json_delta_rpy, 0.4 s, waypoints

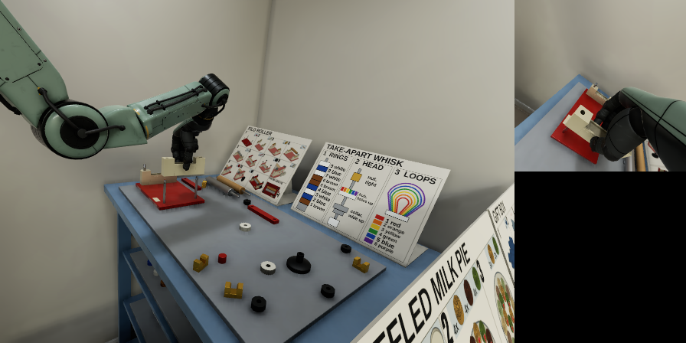R 620 192 162, 0 -1 -100, 7 100 -1, 18, tips 19 37 148, 30 74 150, 8 74 150, -13 51 67. Base. Camera 229 -540 370, 68 69 -25, 73 -68 13

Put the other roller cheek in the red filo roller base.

{"arm": {"position": {"x": 1.3, "y": 16.5, "z": -9.6}, "rotation": {"roll": 0.7, "pitch": 0.2, "yaw": 1.5}, "grip": 0.03, "thumb": {"thumb_x": 3.0, "thumb_y": 23.5, "thumb_z": -7.7}, "index": {"index_x": -1.4, "index_y": -10.5, "index_z": -3.6}, "middle": {"middle_x": -0.6, "middle_y": -11.4, "middle_z": -4.9}, "ring": {"ring_x": 0.1, "ring_y": -0.8, "ring_z": 0.5}}, "base": {"forward": -0.7, "left": 0.0, "turn_left": 0.0}}
